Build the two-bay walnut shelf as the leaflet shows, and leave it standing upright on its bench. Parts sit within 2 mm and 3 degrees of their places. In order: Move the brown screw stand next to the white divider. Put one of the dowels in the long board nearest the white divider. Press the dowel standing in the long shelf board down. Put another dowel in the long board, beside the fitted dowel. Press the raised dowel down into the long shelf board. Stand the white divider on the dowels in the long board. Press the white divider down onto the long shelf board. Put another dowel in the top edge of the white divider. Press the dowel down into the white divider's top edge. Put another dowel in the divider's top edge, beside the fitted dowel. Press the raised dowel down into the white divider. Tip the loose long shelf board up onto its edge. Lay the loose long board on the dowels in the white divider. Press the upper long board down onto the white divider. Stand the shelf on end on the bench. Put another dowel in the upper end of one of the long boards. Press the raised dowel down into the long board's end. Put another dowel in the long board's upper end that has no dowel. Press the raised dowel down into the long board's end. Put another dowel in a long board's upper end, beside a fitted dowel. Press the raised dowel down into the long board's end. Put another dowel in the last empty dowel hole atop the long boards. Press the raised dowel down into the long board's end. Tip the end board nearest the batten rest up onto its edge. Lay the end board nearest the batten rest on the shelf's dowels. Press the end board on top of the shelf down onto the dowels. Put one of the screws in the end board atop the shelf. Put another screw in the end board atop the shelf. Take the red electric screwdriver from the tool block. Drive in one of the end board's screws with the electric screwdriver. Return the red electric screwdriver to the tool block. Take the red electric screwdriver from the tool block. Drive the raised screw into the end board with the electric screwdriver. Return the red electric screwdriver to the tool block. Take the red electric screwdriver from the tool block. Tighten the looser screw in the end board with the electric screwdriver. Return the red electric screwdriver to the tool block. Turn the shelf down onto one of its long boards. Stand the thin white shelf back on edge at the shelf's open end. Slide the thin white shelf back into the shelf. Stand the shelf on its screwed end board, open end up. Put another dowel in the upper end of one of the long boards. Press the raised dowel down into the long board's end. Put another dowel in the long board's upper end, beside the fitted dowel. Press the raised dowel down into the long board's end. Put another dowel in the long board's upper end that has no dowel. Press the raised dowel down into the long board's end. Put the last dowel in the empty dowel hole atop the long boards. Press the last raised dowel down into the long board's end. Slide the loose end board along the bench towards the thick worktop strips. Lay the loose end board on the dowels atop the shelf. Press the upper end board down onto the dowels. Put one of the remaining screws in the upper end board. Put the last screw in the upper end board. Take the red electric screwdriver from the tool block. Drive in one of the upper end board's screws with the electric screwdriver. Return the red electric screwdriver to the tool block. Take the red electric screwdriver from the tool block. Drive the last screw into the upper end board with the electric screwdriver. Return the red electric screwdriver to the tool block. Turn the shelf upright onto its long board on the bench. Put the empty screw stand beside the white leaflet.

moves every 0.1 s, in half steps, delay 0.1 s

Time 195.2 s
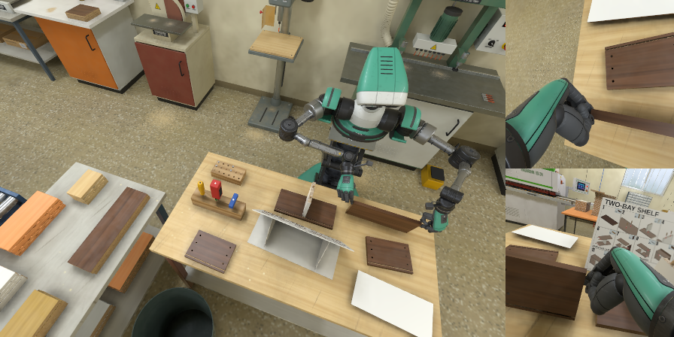C552 R633771408528583452453468418000t521544580i517547624m506544574r490540566l478538560e557736494 L709771379484593533471464589000t521456580i517454624m506456574r490459566l478461560e766731448

R519504521 L492506533
R517504512 L489506523
L486506512
hold
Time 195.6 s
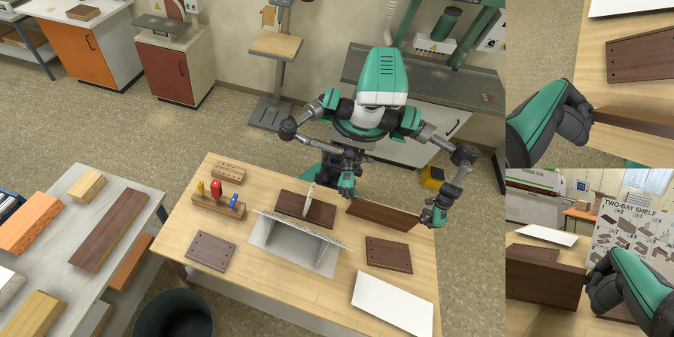C552 R634771411528583452453468418000t521544580i517547624m506544574r490540566l478538560e556737494 L710771382484593533471464589000t521456580i517453624m506456574r490459566l478461560e769731450

Ri500499500 Li503513494
hold
R507506495 L488506502
R501506492 L492506497i503514494
R499506494 L497506496
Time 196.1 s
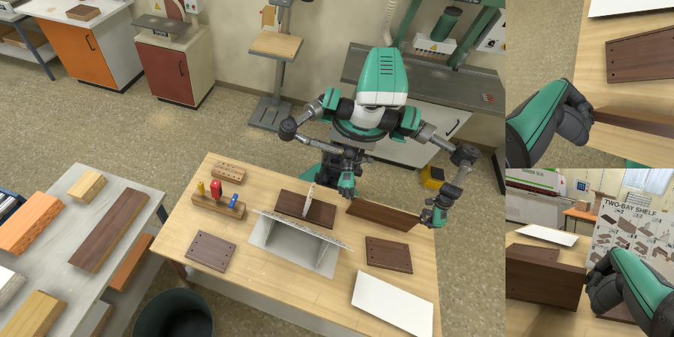C552 R634771411528583452453468418000t521544580i517548625m506544574r490540566l478538560e556737495 L710771382484593533472463589000t521456580i517453624m506456574r490459566l478461560e768731450

R498506498 L500504498
R496506501 L502502498
R494506503 L506502499
R492506503 L510500497
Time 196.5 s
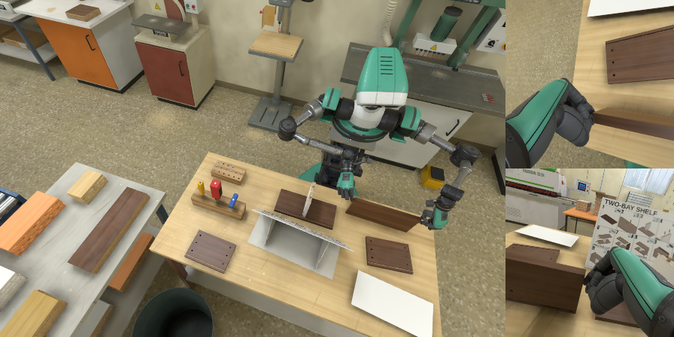C552 R633772410528583452453468417000t521544580i517547624m506544574r490540566l478538560e555737496 L711772381484593534472463589000t521456580i518459622m507456574r490459566l478461560e769731450

R489502505i500501500 L513498496
R489500507 Li500499500
R487498504 Li499496502
R492498503 L502500500i499496502
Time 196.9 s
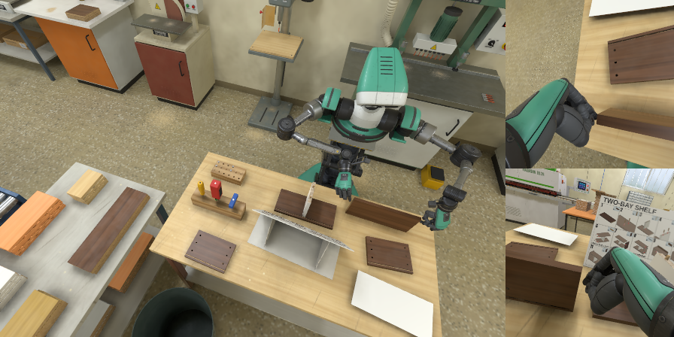C552 R631772411528583452454468417000t521544580i517547624m506544574r490540566l478538560e554737498 L713772380483593534473463589000t521456580i519461621m507456574r490459566l478461560e769731450

Li499495502
Li499496502
Li500498501
R498498500 L500496500i500498501
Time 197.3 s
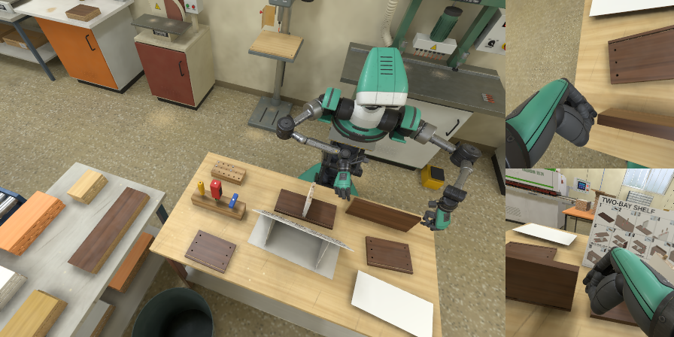C552 R630772412528583452453468417000t521544580i517547624m506544574r490540566l478538560e553737498 L713772380483593534473463589000t521456580i517454624m507456574r490459566l478461560e769731450

R494484503e496484503 L506482497
R487464504 L513464496
R489442505 L510442497
R496428503 L504428499
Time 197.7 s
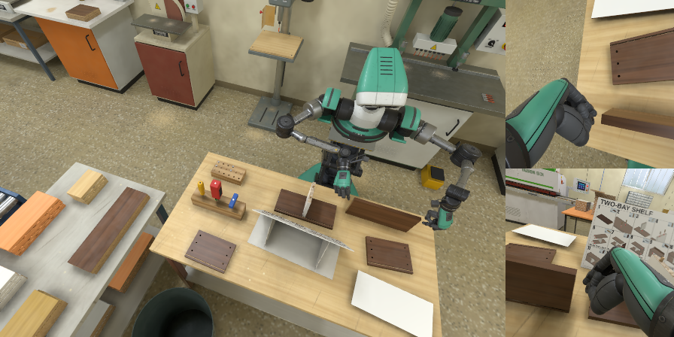C552 R628767412528583452453468417000t521544580i517547624m506544574r490540566l478538560e552733500 L715767379483593534472462588000t521456580i518453624m506456574r490459566l478461560e769730450

R500432502 L500432500e489478490
R500448500 L500450500
R500470498 L500472500
L500492500
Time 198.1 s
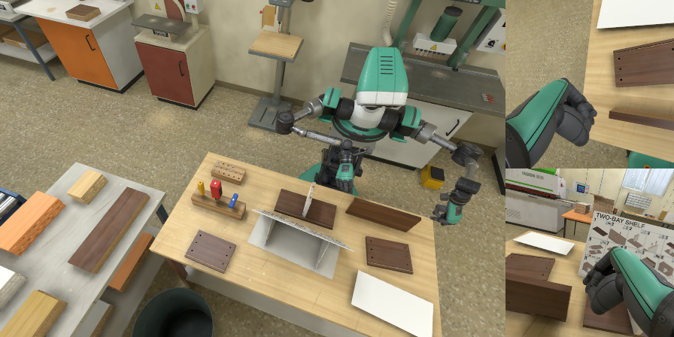C552 R628754412529583452453468417000t521544580i517547624m506544574r490540566l478538560e552728500 L715754379483593534473463589000t521456580i518453624m507456574r490459566l478461560e767727448

hold
hold
Ri500498500
Rt500500507i499507502m500500504
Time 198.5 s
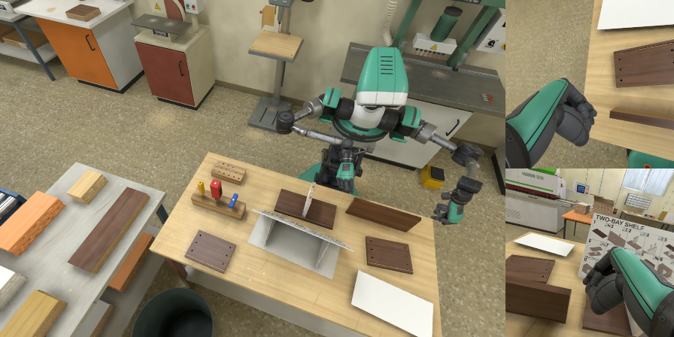C552 R628754412528583452453468417000t521544580i517547624m506544574r490540566l478538560e552728500 L715754379483593534473462588000t521456580i518453624m506456574r490459566l478461560e767727448

Rt498493528i500526505m499504521
Rt496469542i501545503m499525542
Rt495446534i505546499m500548544l501501500
Rt496452515i505528497m501556527
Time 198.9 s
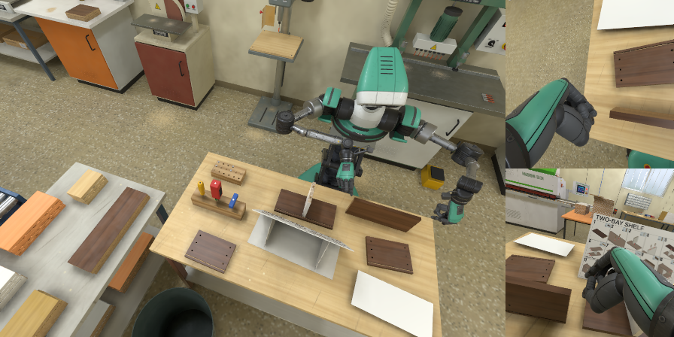C552 R628754412528583452453468417025t518528617i517581629m505556608r490540566l478538560e552728500 L715754379483593534473462589000t521456580i518453624m506456574r490459566l478461560e767727448

Ri505512498m501539509
Ri503507498m501517501
Rt500496499i502506498m500506500
hold
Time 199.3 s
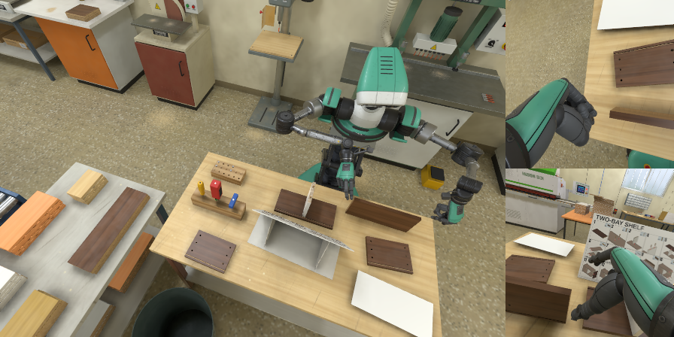C552 R628754412528583452453468417096t515490623i523602625m506604626r490540566l478539560e552728500 L715754379483593534473462589000t521456580i518453624m506456574r490459566l478461560e767727448

hold
hold
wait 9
R519490492509500505500t500507502i500499501m500499500
R541478483517498512500t500513502i500493501m500493500e541466447
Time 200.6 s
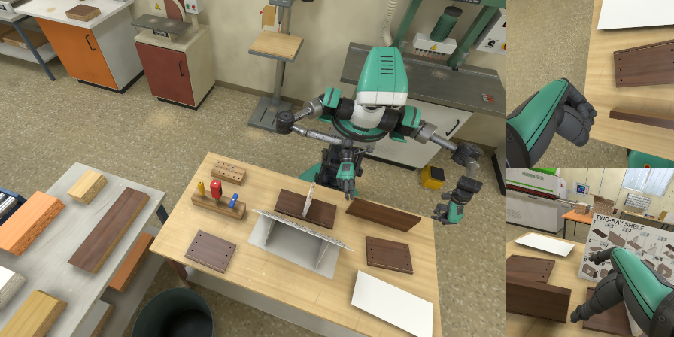C552 R629754412527585454454470417096t515489623i524604625m506606626r490540566l478539560e553728498 L715754379483593534473462589000t521456580i518453624m506456574r490459566l478461560e767727448

R562472474524496517500t500516501i500488500m500489499e564450430
R573476469530496520500t500512500i500488500m500489500e585448423
R585492467532496520500t500509500i500490500m500488500
R591514466532496520500t500511500i500489500m500488500
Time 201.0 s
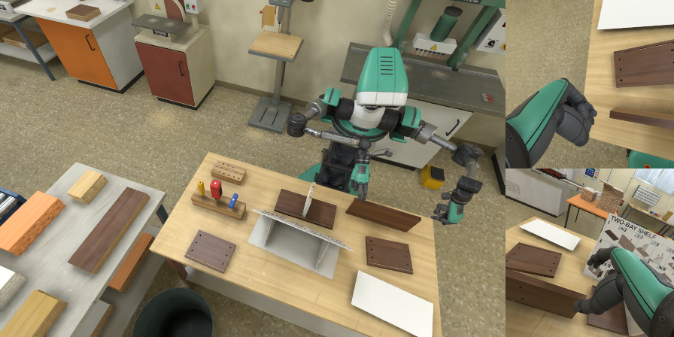C552 R644750406516595473459482410070t515506625i524590626m506592625r490540566l478539560e570718482 L715754379483593534472462589000t521456580i518453624m507456574r490459566l478461560e767727448

R592526462531496522500t500507500i500489500m500488500
R590528461532496520500i500491500m500489500
R575522470526496518500t500503500m500495500e614492465
R555516477517496512500m500497500e589492480
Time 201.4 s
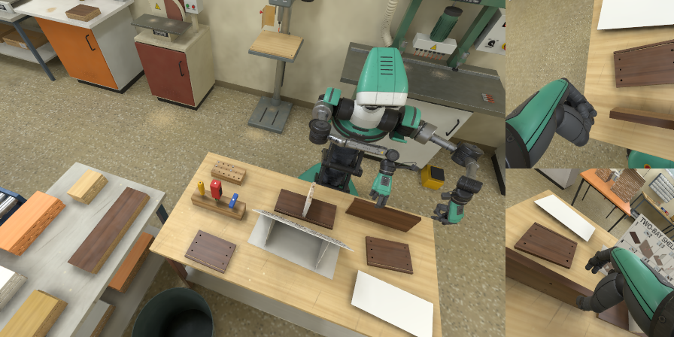C552 R662756399503600497464498407050t515513625i523578626m506579625r490540566l478539560e596716470 L715754379483593534473462588000t521456580i518453624m506456574r490459566l478461560e767727448

R530508488507498507500t500503500
Ri500498500m500498500r500500499
Rt500502500m500497500r500500497l501500498
Ri500501500m501500500r500499500l501500500
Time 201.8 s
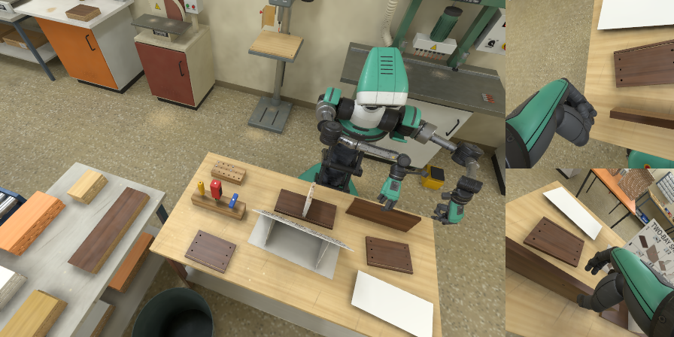C552 R665757398499600500465500406046t515516625i523576626m506577625r490540565l479539559e603716469 L715754379483593534473462589000t521456580i518453624m507456574r490459566l478461560e767727448

Ri500501500r500500501
Rm500501500l500500501
R500510500
R500528502498500498500
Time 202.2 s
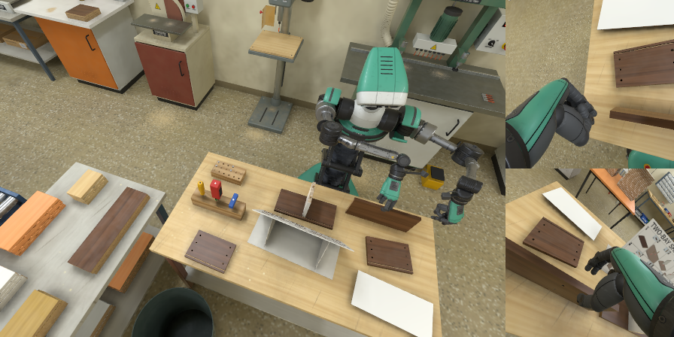C552 R665758398499600500465500406046t516517625i523577626m506577625r490540566l479539560e603716469 L715754379483593534473462589000t521456580i518453624m506456574r490459566l478461560e767727448

R500546502498498498500
R500554500
R500554500
R502548500
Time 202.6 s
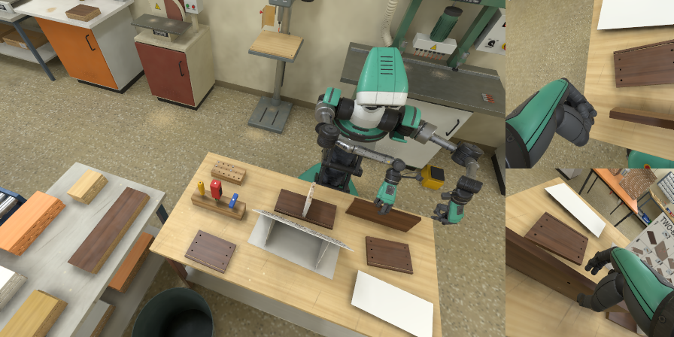C552 R665769398500600499466500406046t516517625i523577626m506577625r490540566l479539560e601722468 L715754379483593534473462588000t521456580i518453624m507456574r490459566l478461560e767727448

R500534502
R500516502
R500502500
hold
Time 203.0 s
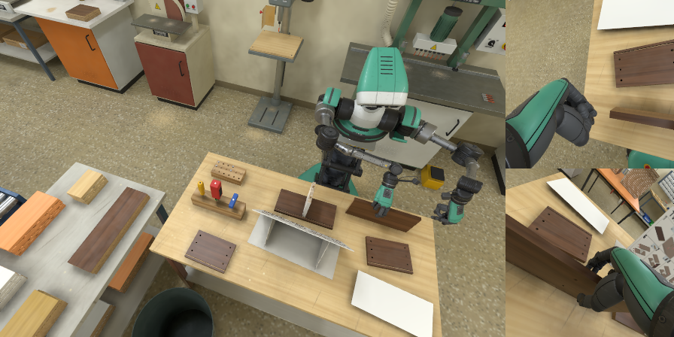C552 R665773398500600499465499406046t516517625i523577626m506577625r490540566l479539559e601724468 L715754379483593534473462589000t521456580i518453624m507456574r490459566l478461560e767727448

hold
Rt499505500i500494500m500495500
hold
Rt500505500i500494500m500495500
Rt500505500i500494500m500495500
Rt500505500i500494500m500495500
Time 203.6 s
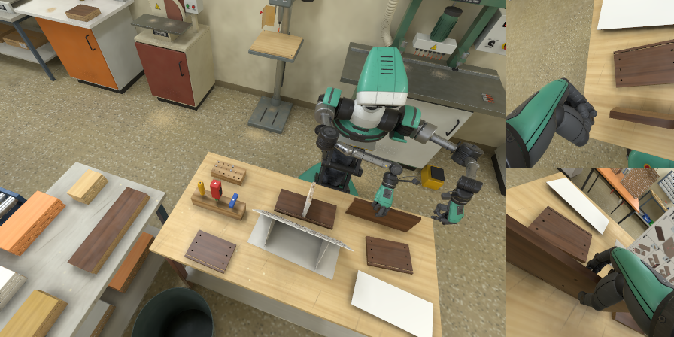C552 R665773398500600499465499406035t515522625i523570626m506572625r490540566l479539559e601724468 L715754379483593534473462589000t521456580i518453624m507456574r490459566l478461560e767727448

Rt500505500i500494500m500495500
Rt500505500i500494500m500495500
Rt500506500i500494500m500495500
Rt500506500i500493500m500495500
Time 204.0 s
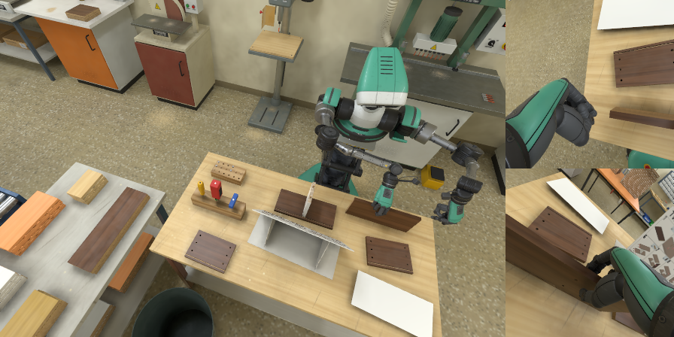C552 R665773398500600499466499406022t515528625i524563626m506565625r490540566l479539559e601724468 L715754379483593534473462589000t521456580i518453624m507456574r490459566l478461560e767727448

Rt500505500i500493500m500495500
Rt500506500i500498499m500495500
Rt500501500m500495500
Rt500501499m500495500
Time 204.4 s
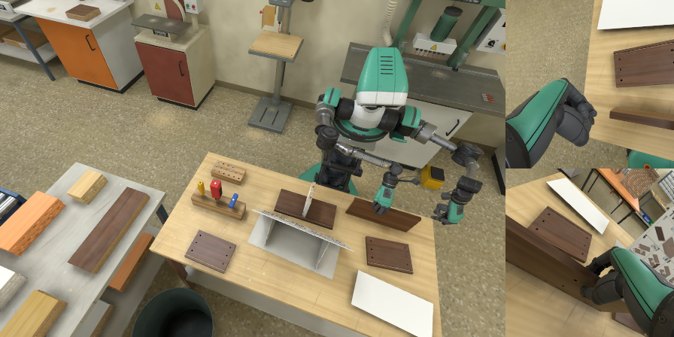C552 R665773398500600499465499406013t515532625i524559626m506560626r490540566l479539559e601724468 L715754379483593534473462589000t521456580i518453624m507456574r490459566l478461560e767727448

Rt502523492i498486496m500491495r500500499l500500499
Rt505542479i496477491m499483490r500500497l500500497
Rt509554465i494471486m498476484l501500497
Rt509552465i495471484r500500497
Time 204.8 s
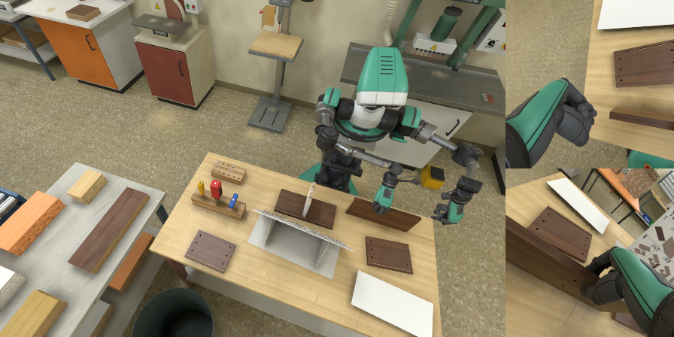C552 R666773398501600499466500406010t514534625i519558626m506558625r490540564l478539558e601724468 L715754379483593534473462588000t521456580i518453624m506456574r490459566l478461560e767727448

Rt509551466i498470484r500500497l501501498
Rm498475484l501501498
Rr500500497l500500498
Ri493471485r500500497l500500498
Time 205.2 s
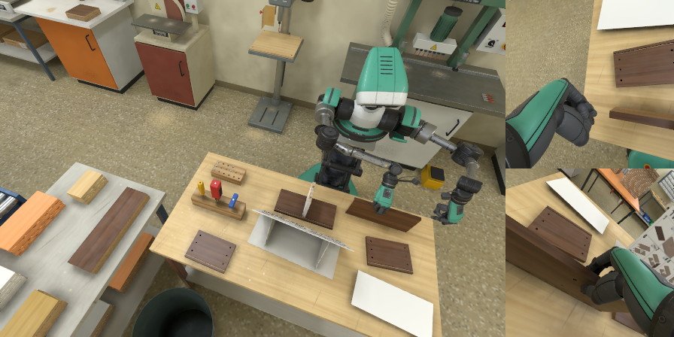C552 R665773398500600499465499406009t516534624i524558626m506558625r490540561l479540555e601724468 L715754379483593534473462589000t521456580i518453624m506456574r490459566l478461560e767727448

R502492500
R502476500r500501497l500501498e500482502
R500460500
R500450502
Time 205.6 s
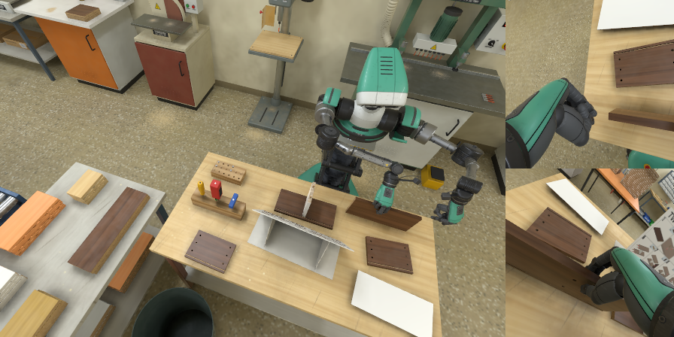C552 R666769398500600499466500406009t515534624i525557626m506558625r490541557l478541552e601721468 L715754379483592534473462588000t521456580i518453624m507456574r490459566l478461560e767727448

R498448502r500501499l500501499
R500454502
R500468500
R500484500r499501499
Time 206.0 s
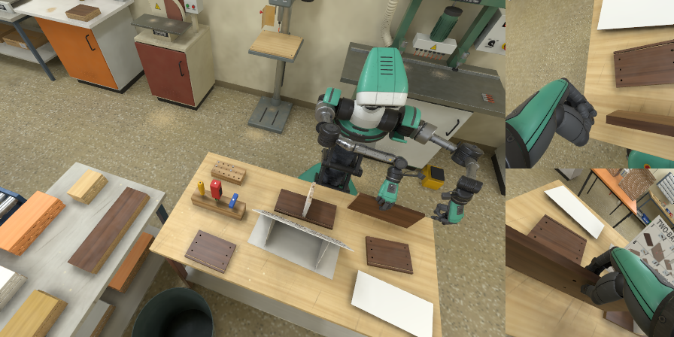C552 R665761398500600499466499406009t515534624i525557626m506558625r490542557l478542551e602718469 L715754379483593534473462589000t521456580i518453624m506456574r490459566l478461560e767727448

hold
hold
R483476492490500501500 L494472503498504500500
R464456479479500503500 L489442507496508501500
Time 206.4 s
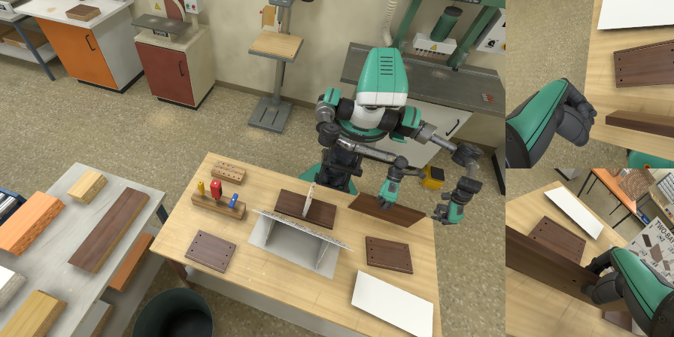C552 R664759397500600497466497406009t515534624i525557626m506558625r489542556l478542551e601717469 L715752379484593534473463589000t521456580i518453624m507456574r490459566l478461560e767726448

R446434469471498506500 L481412508494512503500
R436424463467498508500e455466518 L474398511494514503500
R431420461464498509500e450464524 L464394515492518503500
R430420463464498509500e455470522 L453400520492520503500
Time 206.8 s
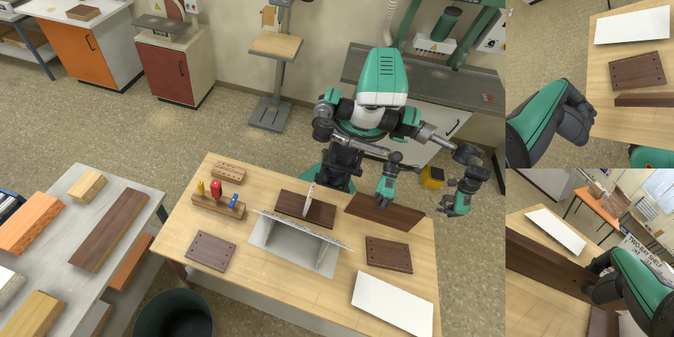C552 R651745388494596474468474409009t515534624i525557626m506558625r489542556l478542551e592711473 L709732381485594531484467593000t521456580i518453624m507456574r490459566l478461560e762721445

R430422468464498509500e450476526 L436414526490524503500
R424424478462498509500e441482531 L421432530489528505500
R420432495462500509500e432486537 L408452536487532506500e472478486
R417442515462500509500e425490545 L400472539485532506500
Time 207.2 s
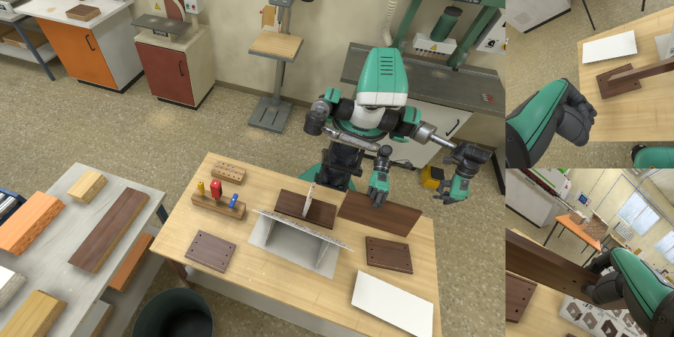C552 R635729382487586450472449419009t514534624i525557626m506558625r489542556l478542551e580707479 L693718387488596526504474597000t521456580i518453624m506456574r490459566l478461560e755715441

R421454534462498509500e420496554 L398486541485532508500
R425468549462498509500e418506558 L397494543485534508500
R428484557462500509500e421516562 L397500543485534508500
R429498563462500509500e427524565 L398498541485534508500e483502492
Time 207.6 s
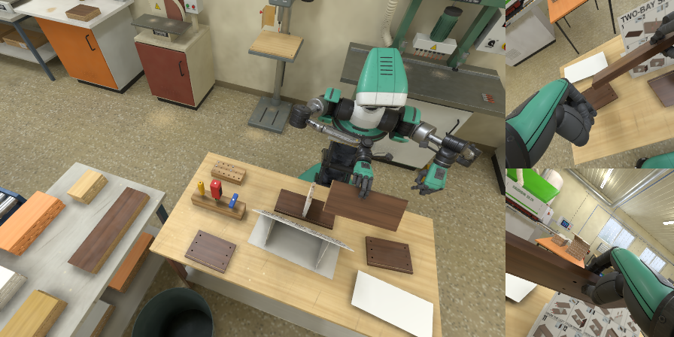C552 R618721391482567428477426436009t513534624i525556626m506558625r489542556l478542551e563708492 L671716395488598517529487595000t521456580i518453624m507456574r490459566l478461560e748714437

R431512565462500509500e459516539 L398502541487534506500e458500480
R431520565462500511500t511551465i493473485e438544570 L396498541487532506500
R429528565462500511500e440560573 L396498541487532508500
R425546563464500509500e448562576 L398502541485534508500
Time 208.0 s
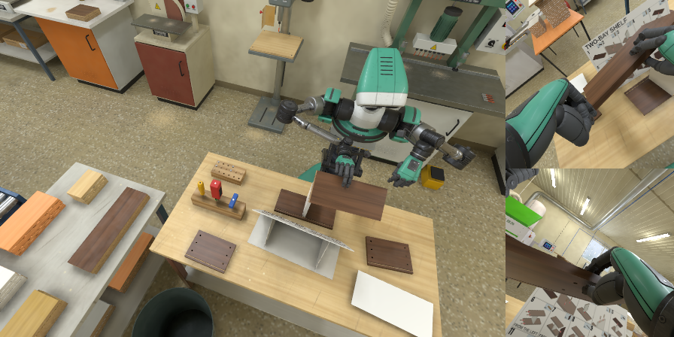C552 R604725404478544413484410458009t512534624i524555626m506559626r489543556l478542551e549717507 L649716403488599510551497586000t521456580i518453624m506456574r490459566l478461560e739714433

R430548559462500509500e463556570 L400502541485534508500
R430558559462502509500t513551465m498474482e469556566 L402512539485532508500
R430560557462502511500e478554562 L404526536485532508500
R432558556462502511500e485546552 L411540535487530508500
